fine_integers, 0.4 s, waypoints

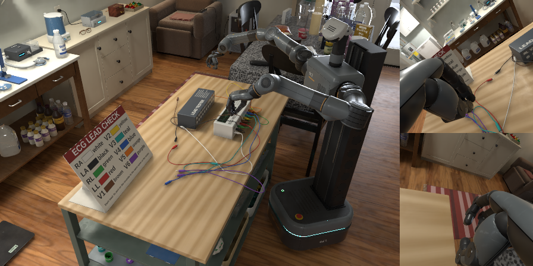R 455 -797 68, 7 7 -100, 32 -95 -4, 11, tips 18 27 108, 26 66 109, 6 44 75, -13 40 67. L 615 141 294, 17 -10 -98, -84 51 -20, 0, tips 15 -41 122, 24 -51 125, 6 -51 125, -13 -51 121. Base. Camera 1094 1442 1129, -20 -80 -57, -97 24 0
45487,-79664,6759,-30451,-4948,-1167,1101,1775,2729,10770,2568,6578,10869,560,4382,7509,-1311,4027,6664,61471,14120,29381,-14848,26483,-2628,0,1468,-4108,12224,2385,-5129,12457,560,-5109,12491,-1297,-5145,12085,0,0,0

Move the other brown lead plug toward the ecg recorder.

45584,-79642,6707,-30456,-4939,-1167,1094,1749,2672,10782,2556,6603,10876,560,4421,7493,-1347,4021,6592,61449,14116,29408,-14846,26484,-2626,0,1420,-4277,12175,2388,-4922,12382,560,-4999,12437,-1288,-5149,12083,0,-1,822
